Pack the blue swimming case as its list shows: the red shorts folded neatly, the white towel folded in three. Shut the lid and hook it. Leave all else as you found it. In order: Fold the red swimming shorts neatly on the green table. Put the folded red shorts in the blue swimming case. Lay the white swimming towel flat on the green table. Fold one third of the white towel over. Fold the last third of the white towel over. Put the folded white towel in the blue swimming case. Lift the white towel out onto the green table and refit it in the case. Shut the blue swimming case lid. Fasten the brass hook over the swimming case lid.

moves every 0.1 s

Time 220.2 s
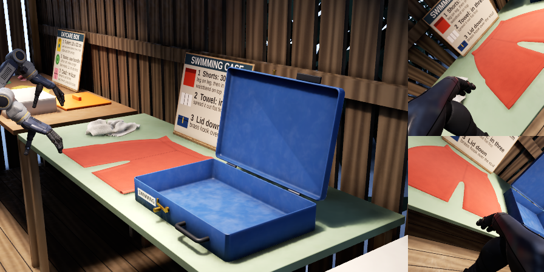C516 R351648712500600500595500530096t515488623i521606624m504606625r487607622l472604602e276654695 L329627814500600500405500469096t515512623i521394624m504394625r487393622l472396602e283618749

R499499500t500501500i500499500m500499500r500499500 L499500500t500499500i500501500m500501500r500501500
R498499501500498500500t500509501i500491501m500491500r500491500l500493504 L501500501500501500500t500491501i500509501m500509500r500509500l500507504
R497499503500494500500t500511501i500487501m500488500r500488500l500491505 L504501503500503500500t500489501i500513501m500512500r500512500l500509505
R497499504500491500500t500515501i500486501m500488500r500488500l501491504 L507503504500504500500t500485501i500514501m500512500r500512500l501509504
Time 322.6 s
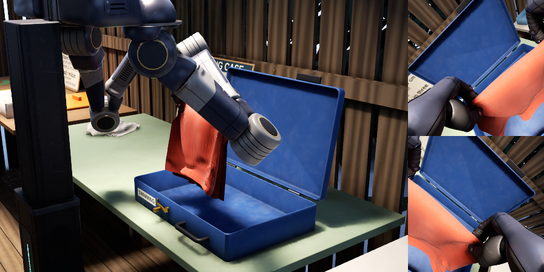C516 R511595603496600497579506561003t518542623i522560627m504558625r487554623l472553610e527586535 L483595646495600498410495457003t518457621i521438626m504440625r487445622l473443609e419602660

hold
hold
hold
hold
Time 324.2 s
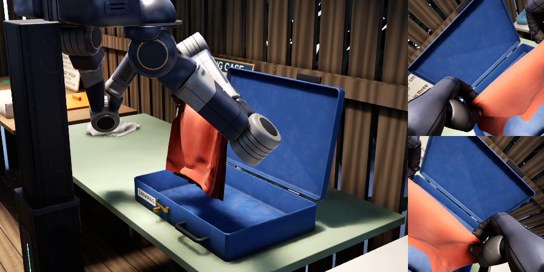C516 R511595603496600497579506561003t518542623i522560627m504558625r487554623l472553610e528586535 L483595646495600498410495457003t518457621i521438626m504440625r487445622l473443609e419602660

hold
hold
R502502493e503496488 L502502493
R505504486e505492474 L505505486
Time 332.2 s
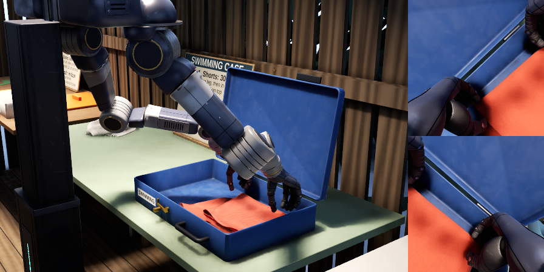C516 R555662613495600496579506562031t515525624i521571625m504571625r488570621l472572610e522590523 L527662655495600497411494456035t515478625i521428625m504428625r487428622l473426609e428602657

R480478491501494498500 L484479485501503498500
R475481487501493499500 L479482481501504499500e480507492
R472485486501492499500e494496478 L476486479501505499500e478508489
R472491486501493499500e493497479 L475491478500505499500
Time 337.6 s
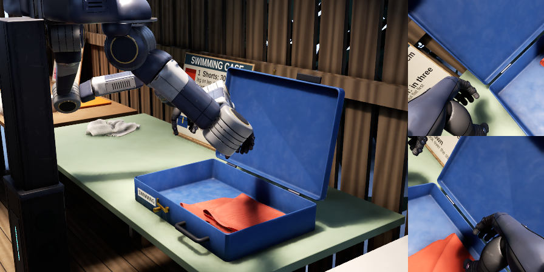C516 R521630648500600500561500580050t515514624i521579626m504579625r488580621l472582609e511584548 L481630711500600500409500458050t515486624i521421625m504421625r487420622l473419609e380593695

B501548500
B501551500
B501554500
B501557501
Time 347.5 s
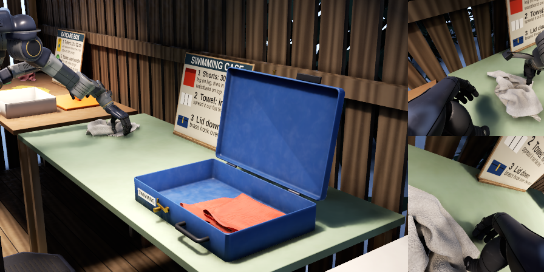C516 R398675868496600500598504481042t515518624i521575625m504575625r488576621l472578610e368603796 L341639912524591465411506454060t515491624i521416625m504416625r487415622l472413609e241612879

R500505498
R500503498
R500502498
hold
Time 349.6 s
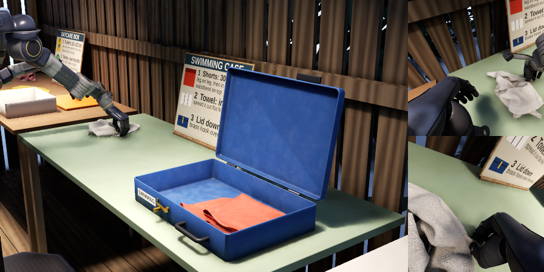C516 R398676868494600501598506482000t517545620i521560625m504558624r488557621l472559610e368604795 L341639912524591465411506454060t515491624i521416625m504416625r487415622l472413609e241612879

Rt501514494i499486496m501495499
R497502499500500502500r500498500l500498500
Rt501515493i500486495m501494498
R497503498t501516493i500485495m500493498r500498500l500498500
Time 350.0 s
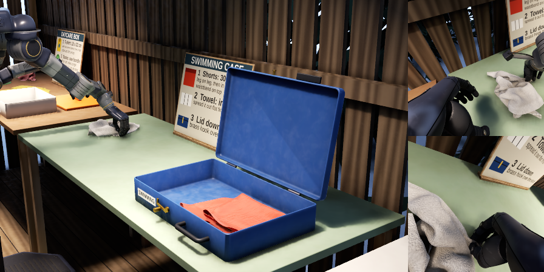C516 R398676868493600501598507482000t518545621i521560625m505557624r488555621l472557610e368604795 L341639912524591465411506454060t515491624i521416625m504416625r487415622l472413609e241612879

hold
Rt500517492
Ri499484494r500498500l500499500
Rt500518492m500494497l500499500
R497502498
R498495497500498500500l500499500e506498496
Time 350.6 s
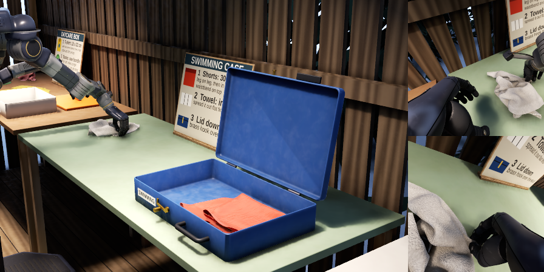C516 R397676868493600502598507482000t518545621i522560625m504555624r488553621l472555610e368604795 L341639912524591465411506454060t515491624i521416625m504416625r487415622l472413609e241612879

R501486495500497500500i498483494m501494498
R503477494500496499500r500499500l500499500
R503473493500494499500t500518491m501494497
R502470492500493498500t500519491i499482493m501494497l500499500
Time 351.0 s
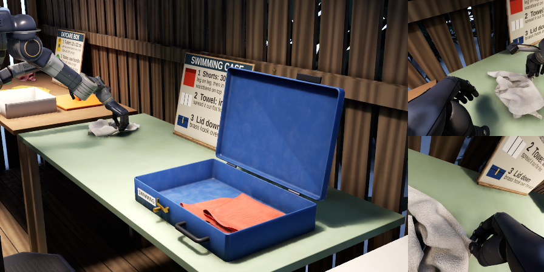C516 R398668866494600501599506488000t518545621i521560626m504555625r488552621l472554610e374604790 L342639912524591465411506454060t515491624i521416625m504416625r487415622l472413609e241612879

R502467492500493498500
R501466492500491498500
R501464492500489497500t500519491
R500463491500489496500e516493486
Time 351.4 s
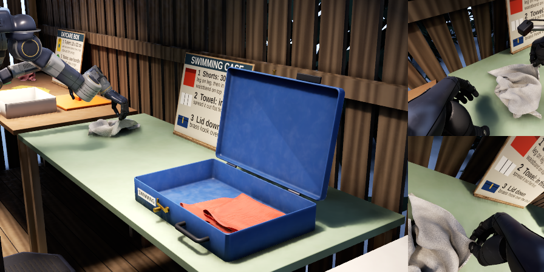C516 R399653863498600501600502502000t519545622i522560626m505555625r488552621l472554610e380604783 L341639912524591465411506454060t515491624i521416625m504416625r487415622l472413609e241612879

R500461490500488496500
R499460490500487497500m500493497r500499500
R499459490500487496500l501499500
R499459490500488496500
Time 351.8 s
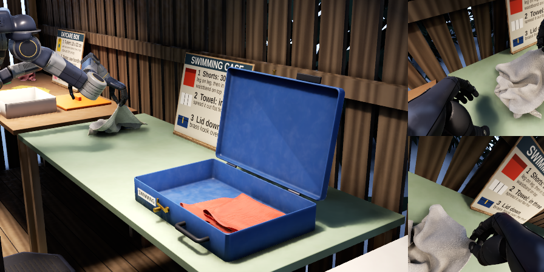C516 R399635859504600501598496521000t519545622i522560626m504554625r488551621l472553610e386600777 L342639912524591465411506454060t515491624i521416625m504416625r487415622l472413609e241612879

R499458491501488496500e514486490
R498458492501489496500e514484491
R498459492502490496500e512485493
R499460492502492496500e510486495
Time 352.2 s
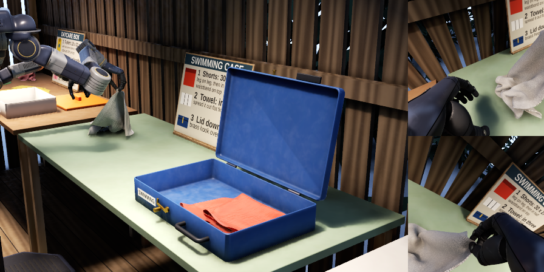C516 R399617856510599504592489537000t519546622i522560626m504554625r488551621l473553610e392594773 L342639912524591465411506454060t515491624i521416625m504416625r487415622l472413609e241612879

R499460492502492496500e510485495
R498461493502492497500
R499463493502493497500
R499465494502494496500
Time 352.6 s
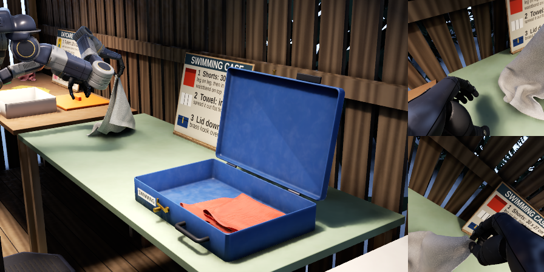C516 R398600853515598509586483547000t519546622i522560626m504554625r488551621l473553610e396588771 L342639912524591465411506454060t515491624i521416625m504416625r487415622l472413609e241612879

R498467495502495496500
R498469495502495497500e506484500
R498472495502496497500e506485499
R499475496502497497500e505488499
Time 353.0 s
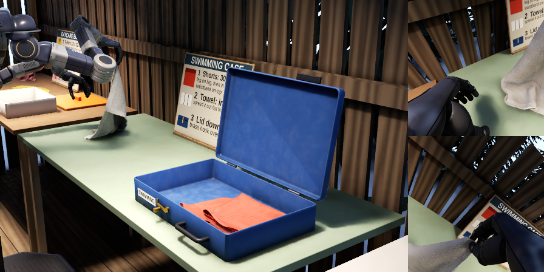C516 R398588852519597512582477552000t519546622i522560626m504553625r488551621l473553610e398581771 L342639912524591465411506454060t515491624i521416625m504416625r487415622l472413609e241612879

R499479496502497498500
R499488497501498499500
hold
hold
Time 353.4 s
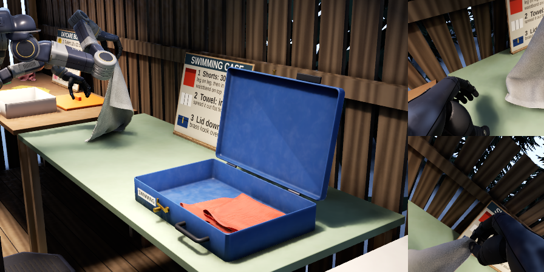C516 R398581851521597515580474555000t519546622i522560626m504553625r488551621l473553610e399579771 L342639912524591465411506454060t515491624i521416625m504416625r487415622l472413609e241612879

hold
hold
hold
hold
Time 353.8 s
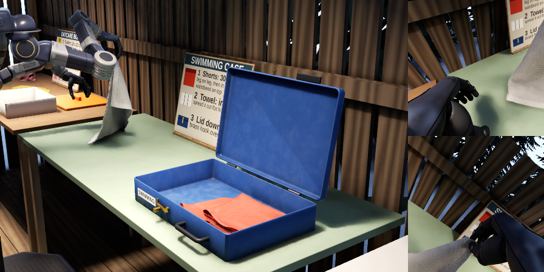C516 R398581851521597515580474555000t519546622i522560626m504553625r488551621l473553610e399579771 L342639912524591465411506454060t515491624i521416625m504416625r487415622l472413609e241612879

hold
hold
hold
hold
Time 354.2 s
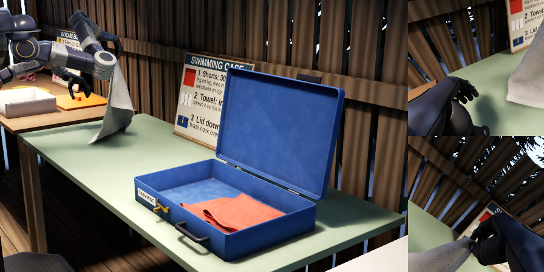C516 R398581851521597515580474555000t519546622i522560626m504553625r488551621l473553610e399579771 L342639912524591465411506454060t515491624i521416625m504416625r487415622l472413609e241612879

hold
hold
hold
hold
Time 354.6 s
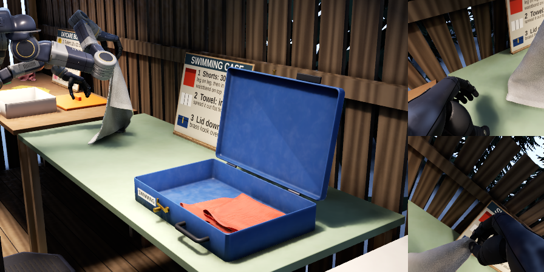C516 R398581851521597515580474555000t519546622i522560626m504553625r488551621l473553610e399579771 L342639912524591465411506454060t515491624i521416625m504416625r487415622l472413609e241612879

hold
hold
hold
hold
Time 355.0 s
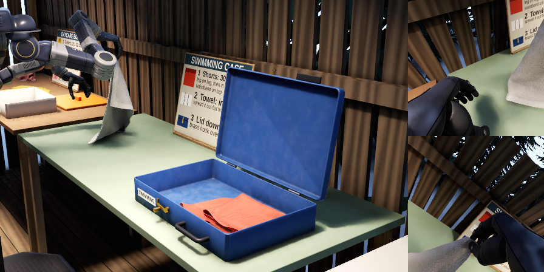C516 R398581851521597515580474555000t519546622i522560626m504553625r488551621l473553610e399579771 L342639912524591465411506454060t515491624i521416625m504416625r487415622l472413609e241612879

hold
hold
hold
hold
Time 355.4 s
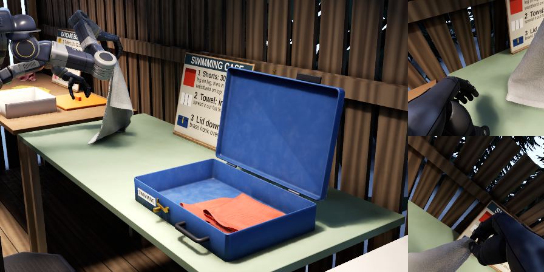C516 R398581851521597515580474555000t519546622i522560626m504553625r488551621l473553610e399579771 L342639912524591465411506454060t515491624i521416625m504416625r487415622l472413609e241612879

hold
hold
hold
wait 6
R502501498500501500500 L501502490502502500500t500494500i500505500m500505500r500505500l500505500
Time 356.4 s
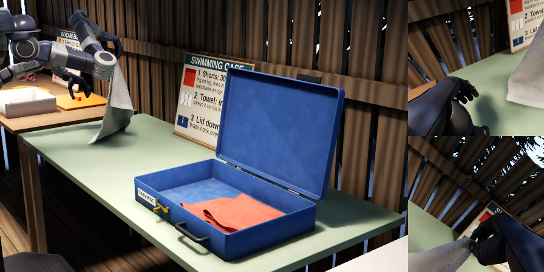C516 R398581851521597515580474555000t519546622i522560626m504553625r488551621l473553610e399579771 L342639911524591466411506454060t515491624i521416625m504416625r487415622l472413609e241612879

R505503497 L503505481504504500500
R506504496500502500500 L504506475505504501500i500505500m500505500r500505500l500505500
R507504496500502500500 L505507472506505501500i500501500m500501500r500503500l500503500
R508505497500503500500 L507508470506506501500t501489499i500506500m500503500e500505492
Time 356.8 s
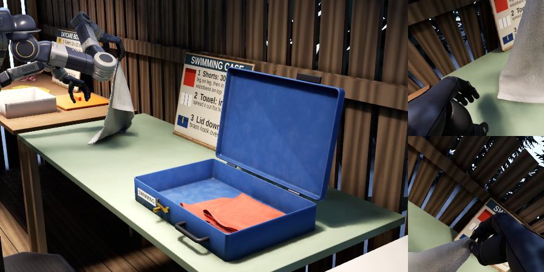C516 R401583851521597514581475552000t519546622i522560626m504553625r488551621l473553610e399580770 L344642901520594471408508462049t515485624i521421625m504421625r487421622l472420609e241616874

R509506497500503501500 L507509468506506501500t500498500i500502500m500501500e501505493
R509507497499503501500 L508509466507506501500t501490498i500507499m500504499
R510507497499504501500 L509510464507507501500t500504500i500498500m500501500
R510508497500504501500 L510511463507508501500i500498500m500500501
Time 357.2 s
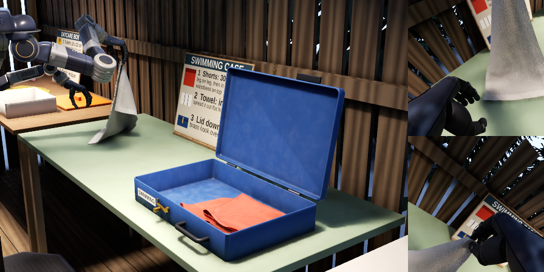C516 R406586850520597511585477548000t519546622i522560626m504553625r488551621l473553610e399581768 L348647886516597479404510472040t515479624i521425625m504424625r487422622l472420609e242619869

R510509497500504501500 L510511462507508501500m500499501
R511509497500505501500 L511511461507508501500m500499500
R511509498499505501500 L512512461506508501500
R511509498499505501500 L512512460506508501500
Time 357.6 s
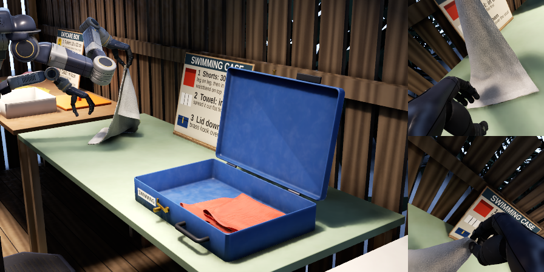C516 R411591849519598509588479542000t519546622i522560626m504554625r488551621l473553610e399583767 L353652870512598487402510485045t515483624i521423625m504423625r487422622l472420609e245622865

R511510498500506502500 L512512460506509501500
R512511497500506502500e500501498 L514511458506510501500
R513511498499506502500 L516510458506510501500
R512511498499507502500 L517510460505510501500
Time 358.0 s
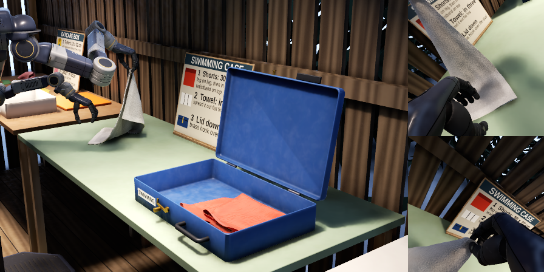C516 R416596849517598506593482534000t519546622i522560626m504554625r488551621l473553610e398584767 L360657852509599495400509501045t515483624i521423625m504422625r487422622l472420609e253626862

R511511498499507502500 L516510464504509501500
R509510498499506502500 L514511470504507500500
R507508498500505502500 L512513477503505500500
R505506498500504502500 L509515484
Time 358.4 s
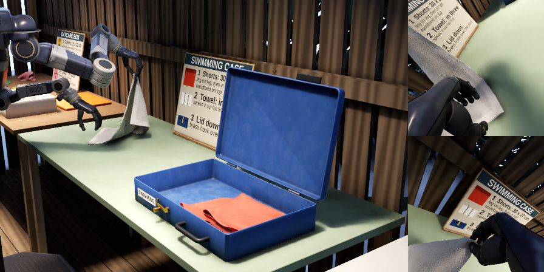C516 R421601848514599504596486525000t519546622i522560626m504554625r488551621l473553610e398586768 L367663840507600499401507511045t515483624i521423625m504422625r487422622l472420609e261629857

R505505499500504501500 L507518490
R503504499500503501500 L506520494
R502503499499502501500 L505519496
R501501499 L502512498
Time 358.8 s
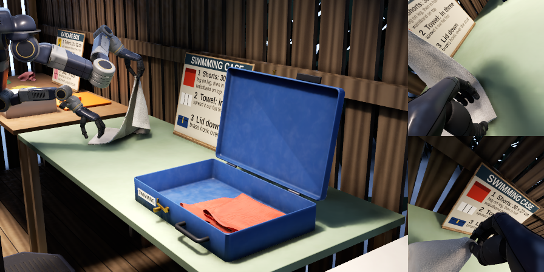C516 R422603848512599502597488522000t519546622i522560626m504554625r488551621l473553610e397586769 L370671838507600499401507511045t515483624i521423625m504422625r487422622l472420609e263631853

hold
R499499499
hold
hold
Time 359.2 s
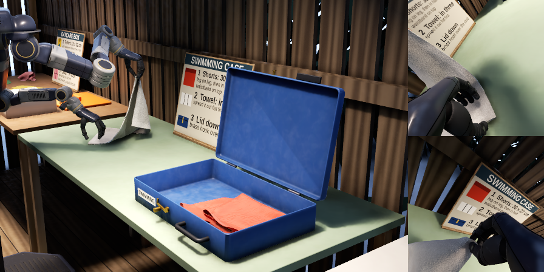C516 R422603848512599502597488522000t519546622i522560626m504554625r488551621l473553610e397586769 L370672838508600499401508511045t515483624i521423625m504422625r487422622l472420609e263631853

hold
R499499500 L499499501
R498499500
hold
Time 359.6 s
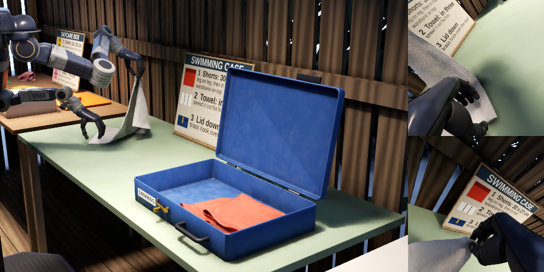C516 R422603848512599502597488522000t519546622i522560626m504554625r488551621l473553610e397586769 L370672838508600499401508511045t515483624i521423625m504422625r487422622l472420609e263631853

L498500500
R499499500
hold
hold
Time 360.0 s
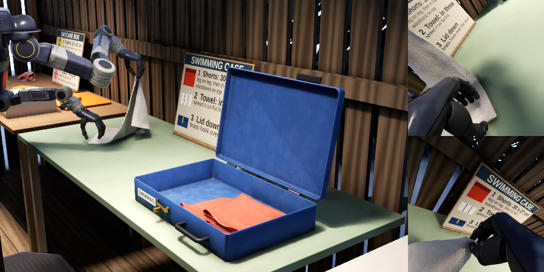C516 R422603848512599502597488522000t519546622i522560626m504554625r488551621l473553610e397586769 L370672838508600499401508511045t515483624i521423625m504422625r487422622l472420609e263630853

R499499499
hold
hold
hold
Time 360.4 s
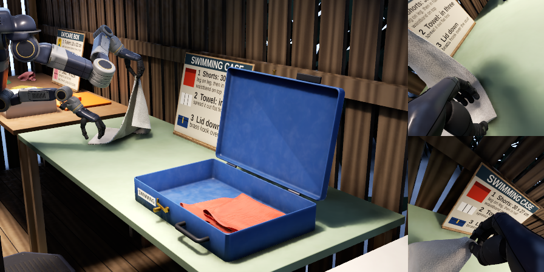C516 R422602848512599502597488522000t519546622i522560626m504554625r488551621l473553610e397586769 L370672838508600499401508511045t515483624i521423625m504422625r487422622l472420609e263630853

hold
hold
hold
hold
